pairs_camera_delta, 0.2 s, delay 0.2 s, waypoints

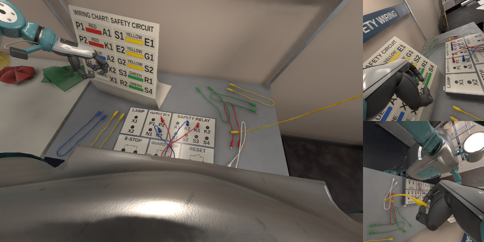R 399 -147 201, -7 11 99, -82 56 -12, 1, tips 18 36 105, 19 59 107, 6 44 63. L -321 -172 469, 8 58 81, -89 41 -21, 9, tips 18 -30 107, 18 -65 108, 7 -43 74. Base. Camera 1423, 0 -44 -90

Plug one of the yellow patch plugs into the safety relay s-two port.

R: position x=-1 y=-30 z=-44 rotation rx=+2.2 ry=+4.5 rz=+2.4 grip=-1 thumb thumb_x=+0 thumb_y=+5 thumb_z=-2 index index_x=+1 index_y=-6 index_z=-3 middle middle_x=+0 middle_y=+0 middle_z=+0 | L: position x=+0 y=+0 z=+0 rotation rx=-0.7 ry=+0.3 rz=+0.0 thumb thumb_x=+0 thumb_y=+0 thumb_z=+0 index index_x=+1 index_y=+0 index_z=+0 middle middle_x=+0 middle_y=+0 middle_z=+0 | base forward=+0 left=+0 turn_left=+0.0
